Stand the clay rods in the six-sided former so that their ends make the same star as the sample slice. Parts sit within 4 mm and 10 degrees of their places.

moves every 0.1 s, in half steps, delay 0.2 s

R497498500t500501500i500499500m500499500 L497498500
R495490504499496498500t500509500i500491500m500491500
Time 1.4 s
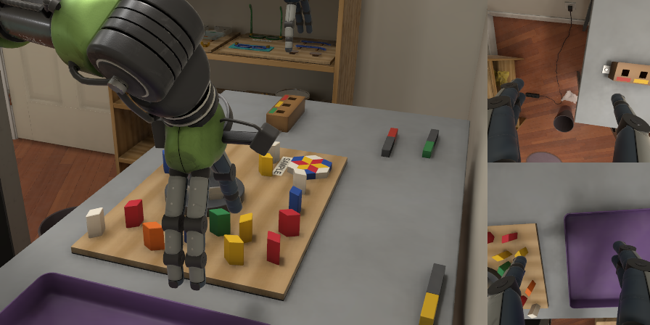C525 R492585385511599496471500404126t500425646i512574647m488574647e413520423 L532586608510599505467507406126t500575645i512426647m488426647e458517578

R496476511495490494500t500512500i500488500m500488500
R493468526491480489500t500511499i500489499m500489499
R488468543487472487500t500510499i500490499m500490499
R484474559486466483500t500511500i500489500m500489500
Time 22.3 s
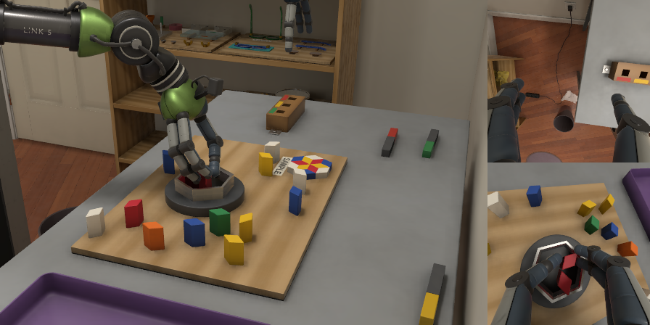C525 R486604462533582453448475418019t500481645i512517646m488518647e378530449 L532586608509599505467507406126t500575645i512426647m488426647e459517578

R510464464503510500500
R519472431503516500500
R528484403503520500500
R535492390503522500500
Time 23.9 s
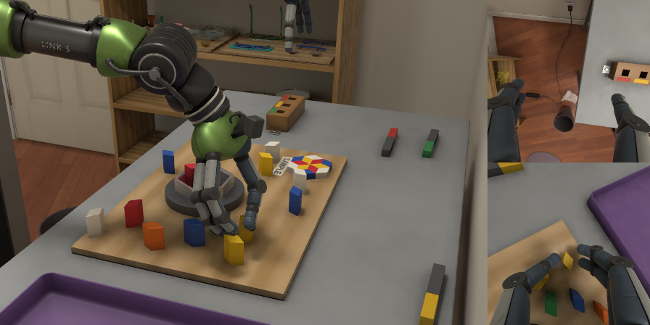C525 R498603421519584450429477434025t500478645i512521647m488521647e392529448 L532586608509599505467507406126t500575645i512426647m488426647e459517578

R497512497498500501500
R497524497
R497530500
R497528500
R497518500
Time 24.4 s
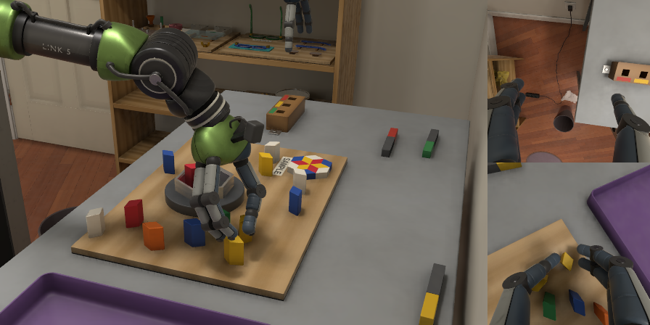C525 R498605421519584449429476434025t500478645i512521647m488521647e393529448 L532586608509599505467507406126t500575645i512426647m488426647e459517578

hold
hold
Rt500504500i500495500m500496500
Rt500505500i500494500m500495500
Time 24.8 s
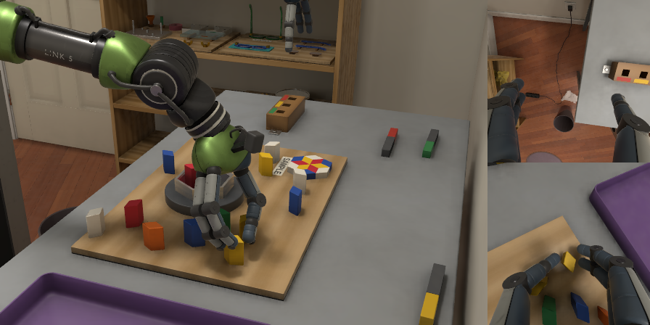C525 R498609421519584449429476434025t500478645i512521647m488521647e394529448 L532586608509599505467507406126t500575645i512426647m488426647e459517578

Rt500505500i500494500m500495500
Rt500505500i500496500m500495500
Rt500503499i500497499m500497499
Rt500502500m500497500
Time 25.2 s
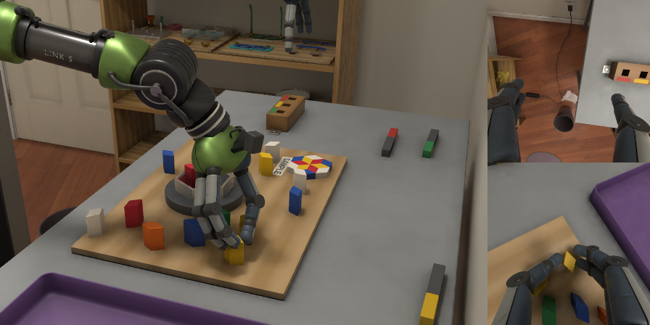C525 R498609421519584449429476434015t500483645i512515647m488516647e394529448 L532586608509599505467507406126t500575645i512426647m488426647e459517578

Rt500502499i500498499m500497499
hold
R497496500t500503499i500498500
R497480500500496500500
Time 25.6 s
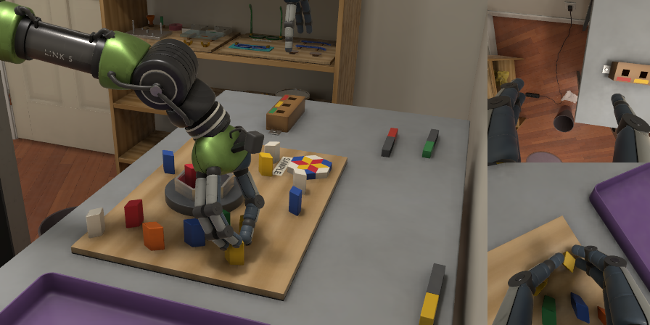C525 R498609421519584449429476434012t500485645i512512646m488515647e394529448 L532586608509599505467507406126t500575645i512426647m488426647e459517578

R497460503500490500500
R492446509500478500500t500502500
R488442520500468500500
R481448531500460500500
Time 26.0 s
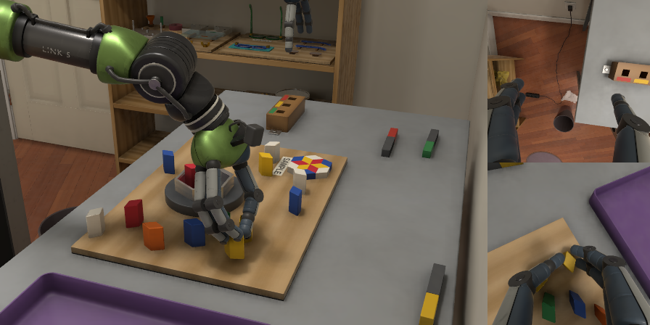C525 R498605421520584450431476432011t500486645i512511646m488515647e393529448 L532586608509599505467507406126t500575645i512426647m488426647e459517578

R479454538500456500500
R475464543500454500500
R475470546500454500500
R475476548500454500500
